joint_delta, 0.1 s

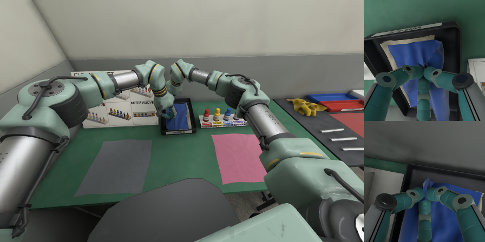R joints 90 22 -88 60 -126 73 -35, 760 -154 101, 53 12 -84, -44 -81 -39, 2, tips 0 -9 147, 8 6 146, -8 5 147. L joints 100 -2 -101 62 -99 85 133, 577 -108 96, 6 -22 -97, -11 97 -23, 2, tips 0 8 146, 9 -5 147, -7 -6 146. Torso joints 267. Base. Head -17 43. Camera 107 -26 507, 70 -22 -69, -30 -96 0

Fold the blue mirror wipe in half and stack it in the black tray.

R497506497501500501499498t500504498i496496498m504497498 L498484496487498501502498t500496498i495503498m504503498 B500500500 E500500
